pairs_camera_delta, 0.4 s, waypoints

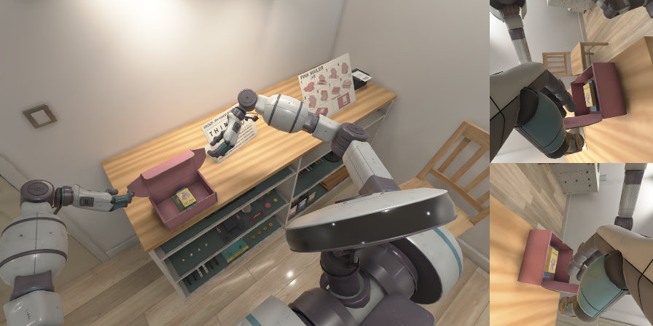R -136 -65 1127, -76 45 47, 5 76 -65, 41, tips 21 27 153, 30 88 154, 6 88 154. L -467 119 969, 23 -14 96, -95 -23 19, 40, tips 21 -28 153, 29 -89 154, 6 -88 154. Base. Camera 1839, -1 -66 -75

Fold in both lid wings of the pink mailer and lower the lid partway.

R: position x=-41 y=+18 z=-4 rotation rx=+0.1 ry=+0.0 rz=+0.2 grip=-3 thumb thumb_x=+0 thumb_y=+3 thumb_z=+0 index index_x=+0 index_y=-1 index_z=+0 middle middle_x=+0 middle_y=-1 middle_z=+0 | L: position x=+27 y=-20 z=+27 rotation rx=+0.1 ry=-0.1 rz=-0.1 grip=-2 thumb thumb_x=+0 thumb_y=-2 thumb_z=+0 index index_x=+0 index_y=+0 index_z=+0 middle middle_x=+0 middle_y=+2 middle_z=+0 | base forward=+0 left=+0 turn_left=+0.0
